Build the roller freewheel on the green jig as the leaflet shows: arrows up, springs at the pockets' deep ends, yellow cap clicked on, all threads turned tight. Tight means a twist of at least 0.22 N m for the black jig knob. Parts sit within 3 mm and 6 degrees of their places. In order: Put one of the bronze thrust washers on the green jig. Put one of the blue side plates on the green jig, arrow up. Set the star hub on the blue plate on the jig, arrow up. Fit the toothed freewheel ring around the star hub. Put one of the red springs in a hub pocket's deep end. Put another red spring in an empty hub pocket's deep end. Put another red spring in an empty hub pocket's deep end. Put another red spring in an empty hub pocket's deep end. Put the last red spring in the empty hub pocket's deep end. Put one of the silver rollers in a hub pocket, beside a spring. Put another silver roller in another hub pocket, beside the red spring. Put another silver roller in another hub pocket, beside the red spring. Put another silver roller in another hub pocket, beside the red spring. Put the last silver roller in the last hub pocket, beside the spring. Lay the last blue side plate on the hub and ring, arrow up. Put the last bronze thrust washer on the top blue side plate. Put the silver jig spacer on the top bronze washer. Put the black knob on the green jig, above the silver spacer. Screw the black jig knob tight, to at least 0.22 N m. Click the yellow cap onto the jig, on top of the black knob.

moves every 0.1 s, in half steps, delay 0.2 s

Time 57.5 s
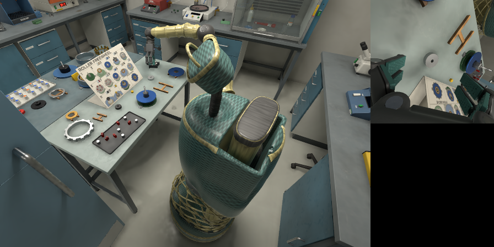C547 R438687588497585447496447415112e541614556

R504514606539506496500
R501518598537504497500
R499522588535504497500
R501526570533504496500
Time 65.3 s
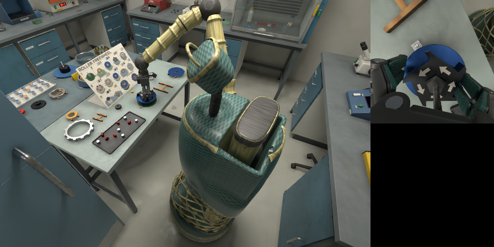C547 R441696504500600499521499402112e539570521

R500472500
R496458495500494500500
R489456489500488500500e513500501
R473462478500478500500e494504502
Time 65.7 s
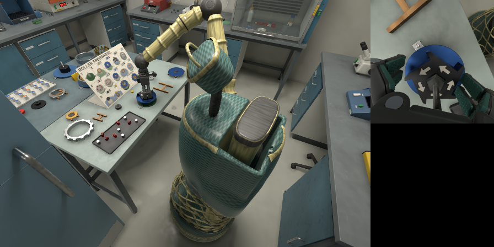C547 R441693504500600500522500403112e542569520

R454468464500470500500e470506499
R440476448502464499460e448510494
R433480442502462499460
R431486441500462500460
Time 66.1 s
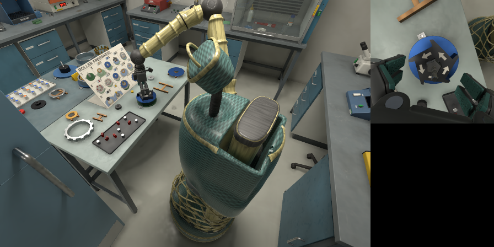C547 R435685499500600500537500407112e539570520

R431490441498462501460
R427492438498462501464e427520489
R425494438500462500500e427524487
R427496438500462500500e425524483
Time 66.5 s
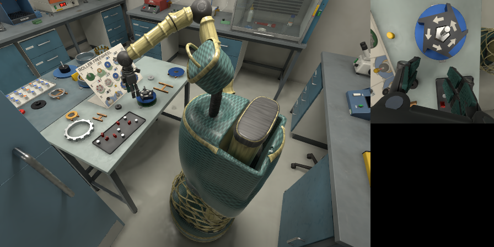C547 R420682486500600500562500422059e525573517

R427496438499462503500e426526481
R425496437499462503500e427528476
R425498437501462502500e425530473
R425500437500462500500
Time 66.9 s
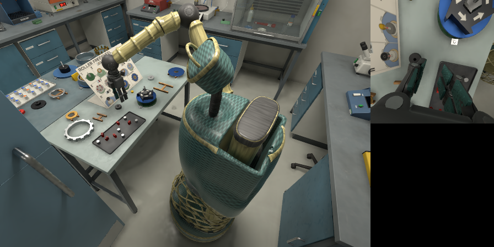C547 R402681471500600500584500446038e504579511

R423500437500462500500
R425500437501462502500
R425500437499462503500e429540465
R425502437499462503500e429546465
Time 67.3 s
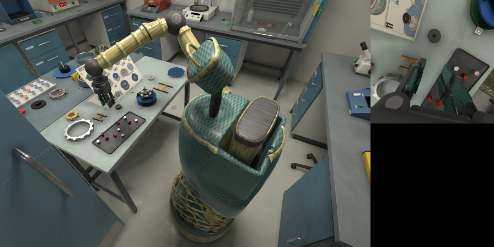C547 R385681457501600500596499472038e488586503

R426504440501462502500e431544458
R425504438501462502500
R427506438500462500500
R428508440500462500500
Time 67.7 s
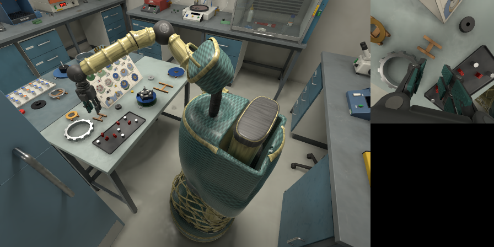C547 R371681445500600500600500498038e476594497

R428510440499462503500
R431512441499462503500e443556445
R435516446501464502500e445560444
R442520454501466502500
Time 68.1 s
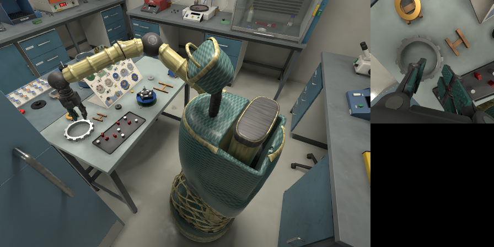C547 R353683430501600500595499530038e458608481

R454522464501472502500
R469522475501478502500
R484522487501486502500
R493516494501492502500
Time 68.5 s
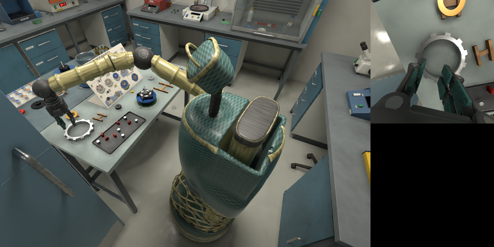C547 R342687421501600500587499550038e451616472

hold
R500500500
hold
hold
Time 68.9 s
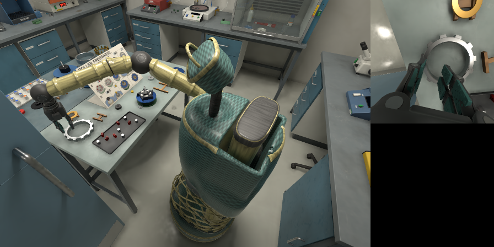C547 R340690419500600500583500556038e449619470

hold
hold
hold
R501500502
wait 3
